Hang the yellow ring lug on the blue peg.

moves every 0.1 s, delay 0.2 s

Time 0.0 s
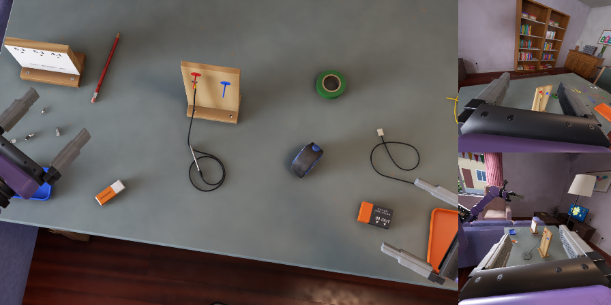C575 R567726285413507548544468584094e636744180 L442731325561507579579502439094e381786228

hold
L502502502499499500500
L506507506498498501500
L514516514495495502500
L524528522492492503484
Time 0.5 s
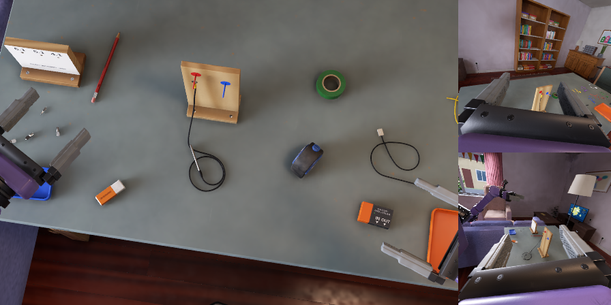C575 R567726285413507548544468584094e636744180 L442731325561507579579502439094e381786228

L534540527488489505500
L541549528487487506483
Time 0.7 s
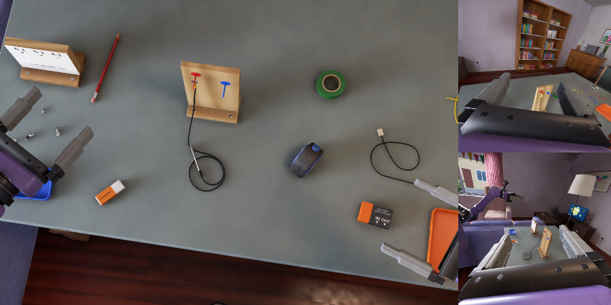C575 R566726285413507548544468584094e636744180 L443733327560509580580501440094e381785228

L545555525485486506500
L547559520485485506483
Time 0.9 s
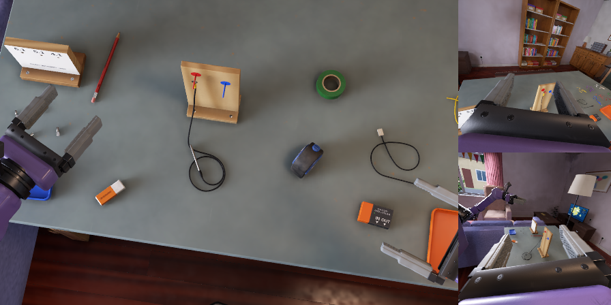C575 R566726285413507548544468584094e636744180 L448738331555515582583500444078e379781231

L548561514485484506500
L548562509485484506484
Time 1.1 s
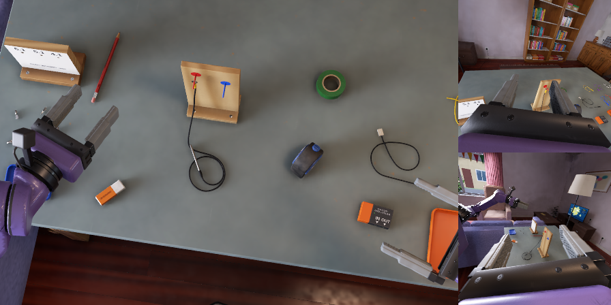C575 R567726285413507548544468584094e636744180 L454746335549523584587499450061e378775235

L548562505485484506500
L548563503485484506500
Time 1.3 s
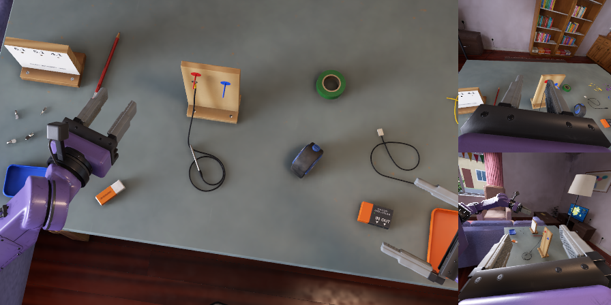C575 R566726285413507548544468584094e636744180 L462756338541532586591497458044e377767243

L546561504485485506500
L544557506486486506500
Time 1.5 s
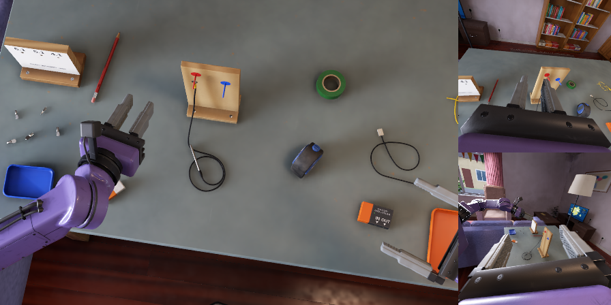C575 R566726285413507548544468584094e636744180 L469765339533540586594497465028e379759252

L537546509488488505500
L527533511491491504500
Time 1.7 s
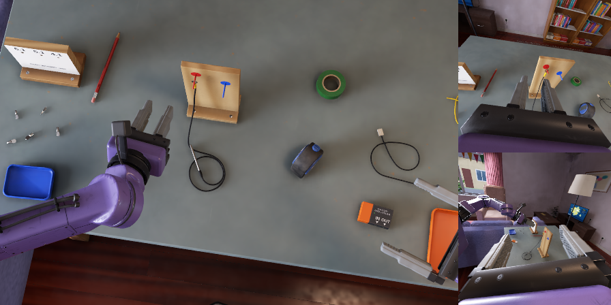C575 R566726285413507548544468584094e636744180 L477775340524548584596498474028e385749264

L517519509494494503500
L508509506
